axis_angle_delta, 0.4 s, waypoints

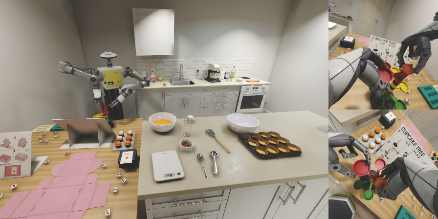R 615 -278 285, -43 14 -89, 85 -27 -45, 34, tips 14 25 134, 26 75 136, 7 75 135, -11 46 61. L 652 -196 252, -35 -74 -57, -90 43 0, 48, tips 13 -17 134, 26 -79 135, 7 -83 135, -11 -47 60. Base. Camera 2029 -485 779, -75 51 -41, 57 82 -1

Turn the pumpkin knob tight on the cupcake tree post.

right position: -0.4 -0.1 -0.2; rotation: 0.00 0.00 -1.00 51.6; gripper: 1.9; thumb: 0.0 1.3 -0.3; index: -0.1 -0.7 -0.2; middle: 0.0 -0.6 -0.2; ring: 0.0 0.0 0.0
left position: 0.0 0.0 0.0; rotation: 0.95 0.17 0.27 0.1; gripper: 3.3; thumb: -0.3 -1.2 -0.1; index: 0.0 0.2 -0.1; middle: 0.0 0.9 -0.2; ring: 0.0 0.1 0.0
base: 0.0 0.0 0.0
